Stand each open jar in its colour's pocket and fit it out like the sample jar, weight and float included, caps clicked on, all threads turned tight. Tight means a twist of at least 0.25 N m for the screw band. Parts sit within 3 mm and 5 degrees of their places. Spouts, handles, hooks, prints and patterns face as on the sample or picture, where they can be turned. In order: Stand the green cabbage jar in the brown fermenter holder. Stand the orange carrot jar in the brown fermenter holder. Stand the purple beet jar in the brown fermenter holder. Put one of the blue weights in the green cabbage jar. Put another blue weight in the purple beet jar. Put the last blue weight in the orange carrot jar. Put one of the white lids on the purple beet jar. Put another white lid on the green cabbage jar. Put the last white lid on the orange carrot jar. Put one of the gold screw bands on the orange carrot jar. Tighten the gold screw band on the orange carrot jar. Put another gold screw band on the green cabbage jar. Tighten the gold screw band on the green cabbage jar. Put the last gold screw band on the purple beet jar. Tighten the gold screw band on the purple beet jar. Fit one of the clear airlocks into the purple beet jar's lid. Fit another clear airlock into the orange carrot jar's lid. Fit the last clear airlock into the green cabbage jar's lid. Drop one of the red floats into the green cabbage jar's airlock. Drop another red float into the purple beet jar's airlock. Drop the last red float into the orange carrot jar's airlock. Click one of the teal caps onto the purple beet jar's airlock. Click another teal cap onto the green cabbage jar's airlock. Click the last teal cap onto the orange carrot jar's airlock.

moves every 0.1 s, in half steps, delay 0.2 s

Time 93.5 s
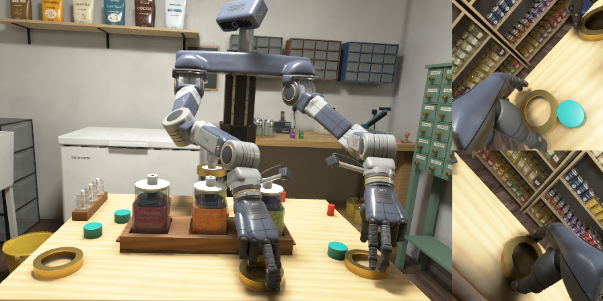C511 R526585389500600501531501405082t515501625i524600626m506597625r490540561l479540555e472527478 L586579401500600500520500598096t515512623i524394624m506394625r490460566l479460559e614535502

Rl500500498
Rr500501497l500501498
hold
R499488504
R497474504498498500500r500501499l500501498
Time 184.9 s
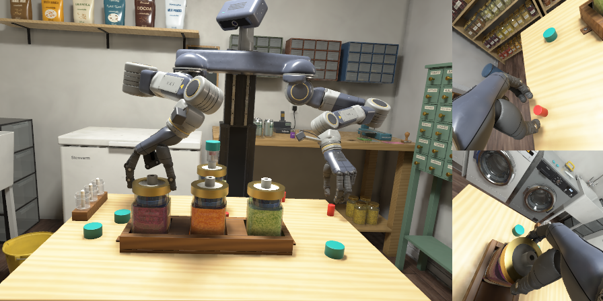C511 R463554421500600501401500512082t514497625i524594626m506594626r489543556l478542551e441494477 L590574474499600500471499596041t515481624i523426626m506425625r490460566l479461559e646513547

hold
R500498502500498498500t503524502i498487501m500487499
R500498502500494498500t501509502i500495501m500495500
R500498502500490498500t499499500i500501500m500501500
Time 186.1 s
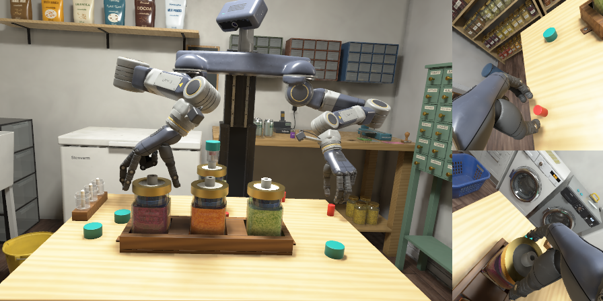C511 R463554420500600501408500460096t515489623i524605625m506607626r490541560l478540554e430490482 L590574474498600501471499596041t515481624i523426626m506425625r490460566l479461559e646513547

R499500504500410498500l501499504e433490555
R500500502500408500500t500499500r500500502l500500502
R500498502500408500500r500500502l500500501e440502560
R500498502500410498500
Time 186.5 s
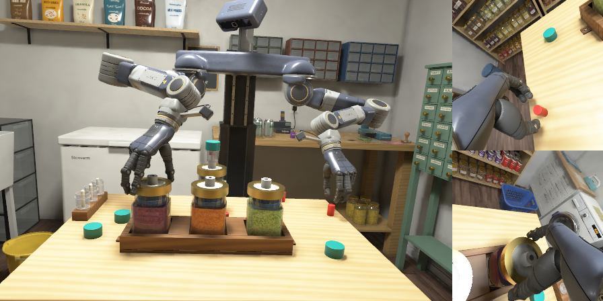C511 R463554421499600501456501410096t515488623i524604625m507607625r491539564l479539559e416488494 L590574474498600501471499596041t515481624i523426626m506425625r490460566l479461559e646514547

R500498502500416498500r499501501e461508547
R498500502498422498500e475508533
R498498500498426500500
R498498500500428500500
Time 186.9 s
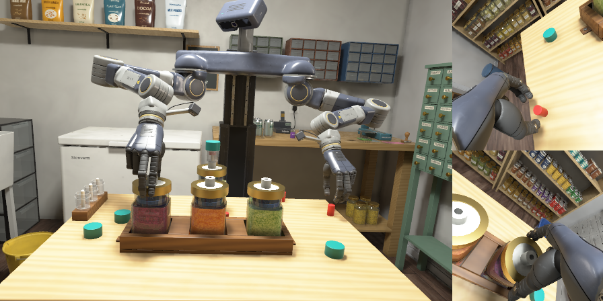C511 R463554421499600501519501402096t515488623i524604625m507607625r490540566l479539559e407489504 L590574474499600500471499596041t515481624i523426626m506425625r490460566l479461559e646513547

R500498500500430498500
R500500502500434498500
R499500504498442500500
R502500502498464500500e507518491
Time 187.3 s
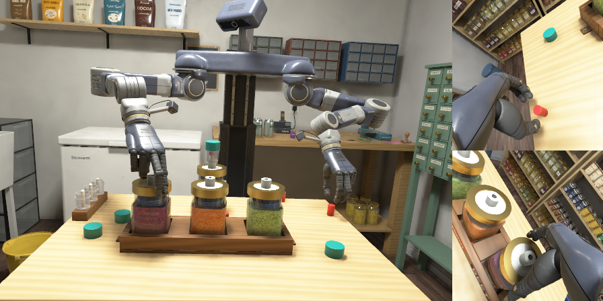C511 R463553421500600500565501424096t515488623i524604625m507607625r490540566l479539560e406500506 L590574474499600501471499596041t515481624i523426626m506425625r490460566l479461559e646513547

R502498502
R500498502500498502500
hold
Rt500503501i500497501m500496501
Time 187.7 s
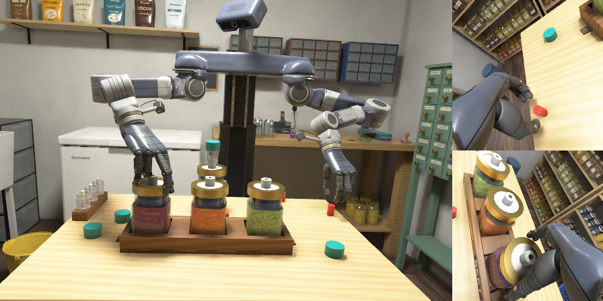C511 R464553421499600499577500436096t515488623i524604625m507607625r490540566l479539560e407502504 L590574474499600500471499596041t515481624i523426626m506425625r490460566l479461559e646513547

R500500502500506500500t500505501i500495500m500494500
R499500504500510500500i500496500
R499498504500508500500t500506501m500495500
Rt500506500i500505498m500494500
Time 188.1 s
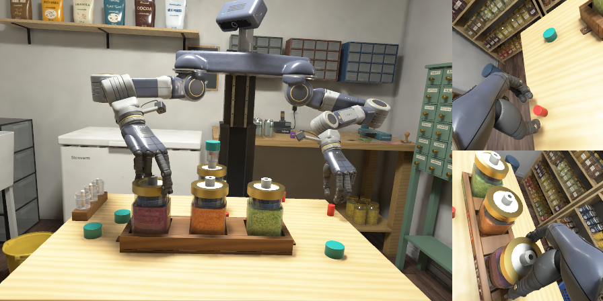C511 R464554421499600500574500433092t515492624i524599626m506601625r490540566l479539560e406501505 L590574474499600501471499596041t515481624i523426626m506425625r490460566l479461559e646513547

hold
Rt500499500m500495500
Rt500510501i500499500m500495500
R498498502500502500500t501538499i499485503m500482499r500500498l500500498
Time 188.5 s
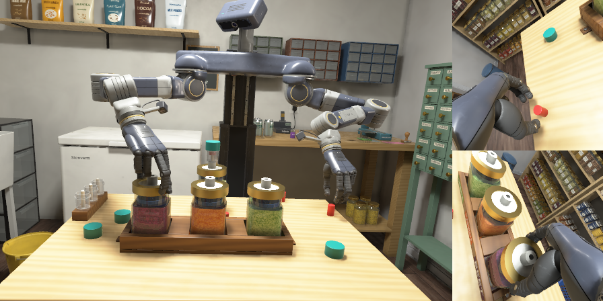C511 R464554421499600500573500432088t516495624i524600626m506596625r490540566l479539560e406501505 L590574474499600501471499596041t515481624i523426626m506425625r490460566l479461559e646513547

R498500502500518500500t503562488i498472502m499470495r500500497l501500497
R498500502500538502500t505570481i498467502m499464493
R498500502500554502500t505569480i497467501m499464492r500500497l501501497
R498502502500566500500i497467501r500500497
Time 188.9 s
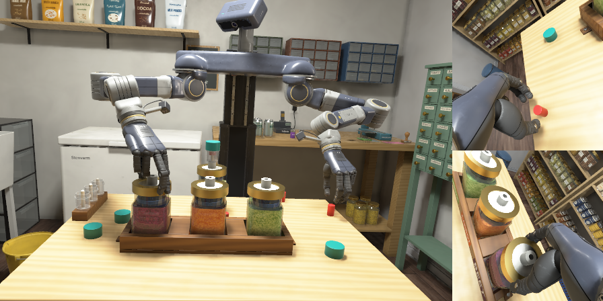C511 R464553421499600500563500422082t516499625i524597627m506595625r490540563l479539557e405498506 L590574474499600500471499596041t515481624i523426626m506425625r490460566l479461559e646513547

R498502502502572500500t505570479i497468501l500500498
R497502504502574500500r500501497l500500498
R497502504502576502500
R498502502502578500500i498468501r500501497l500501498
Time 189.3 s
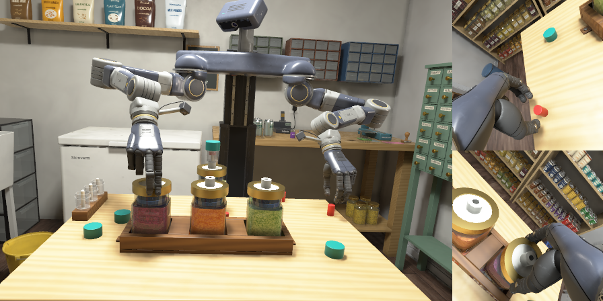C511 R464553421500600500509500400082t515498625i524596627m506594625r490540559l479540554e407488504 L590574474499600501471499596041t515481624i523426626m506425625r490460566l479461559e646513547

R498502502502586500500
R497502504502590500500e558490440
R497502504502580500500r500501499l500501499
R499502504502566500500
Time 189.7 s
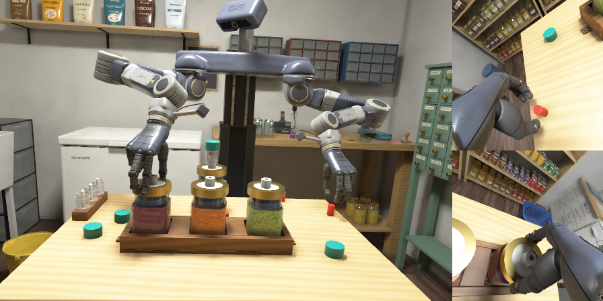C511 R463554420500600500454500411082t515498625i525596627m506594625r490541557l478541552e416485494 L590574474499600500471499596041t515481624i523426626m506425625r490460566l479461559e646513547

R499502504502560500500
R499502504502558500500i496469500r500501499l500500499e548508463
R499502504502558498500
R497502504502560498500t511571479i496471500r500501499
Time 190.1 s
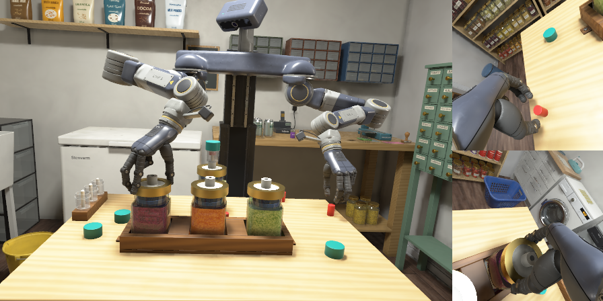C511 R463554420500600500419500442081t511498624i525594628m507594625r490542556l478542551e426486486 L590574474499600501471499596041t515481624i523426626m506425625r490460566l479461559e646513547

R497500506502562500500e549512471
R497498504500488500500t522569480m496462492
R497498508t527569480i493473500
hold
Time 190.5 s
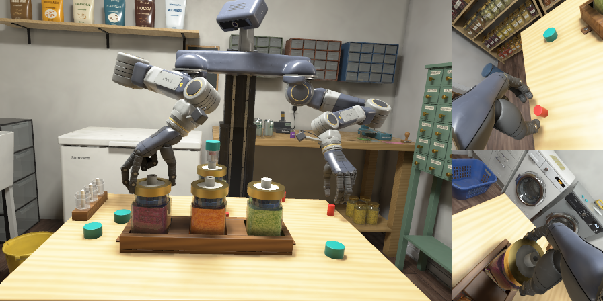C511 R464554420499600501409500460079t504500624i526593628m508596625r490543555l478541551e431487482 L590574474498600501471499596041t515481624i523426626m506425625r490460566l479461559e646513547

hold
Rt516570478i495471500m497463492
Rt512552491i496480501m498473496
Rt504516501i499494501m500492500
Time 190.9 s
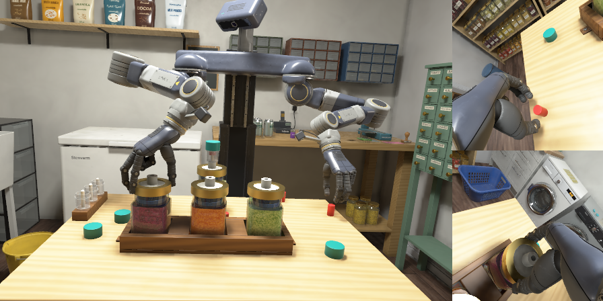C511 R464554420500600501412500453080t512499625i525594627m507595625r490543555l478541551e429487483 L590574474499600501471499596041t515481624i523426626m506425625r490460566l479461559e646513547

Rt500498500i501500500m501500500
Rt500497500i500501500m500502500
Rt500498500i500502499m500503500
Rt501497500i499502499m500505500r500500501
